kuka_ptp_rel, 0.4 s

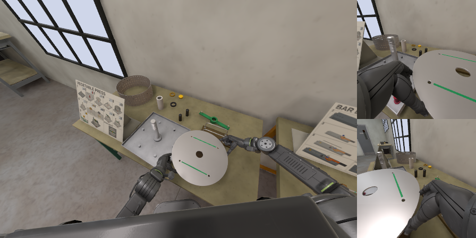R joints -18 59 -9 103 103 -36 -13, 386 -275 156, -13 63 -76, 98 20 0, 53, tips 6 -6 104, 9 82 106, 6 37 60, -8 33 53, -18 33 48. L joints -20 17 -38 125 -14 -48 72, 331 -9 156, 14 -63 -77, -98 -22 0, 55, tips 4 7 103, 9 -85 104, 5 -37 60, -8 -34 54, -18 -33 48. Torso joints 895. Base. Head -6 52. Camera 128 -11 759, 62 -6 -78, -10 -100 0

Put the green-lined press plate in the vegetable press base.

R: PTP_REL {A1 16.63, A2 -4.13, A3 -10.40, A4 4.10, A5 -19.63, A6 -3.68, A7 24.61}
R: GRIP(39.6)
R: SET_thumb({thumb_x 0.4, thumb_y -3.9, thumb_z -0.9})
R: SET_index({index_x 0.2, index_y 4.7, index_z -0.8})
R: SET_middle({middle_x 0.0, middle_y 0.1, middle_z -1.8})
R: SET_ring({ring_x 0.0, ring_y 0.5, ring_z -1.4})
R: SET_little({little_x -0.1, little_y 0.0, little_z -1.2})
L: PTP_REL {A1 9.23, A2 10.28, A3 7.84, A4 2.88, A5 19.47, A6 -4.46, A7 -2.56}
L: GRIP(53.4)
L: SET_middle({middle_x 0.0, middle_y 0.1, middle_z 1.0})
L: SET_little({little_x 0.2, little_y -0.1, little_z 1.1})
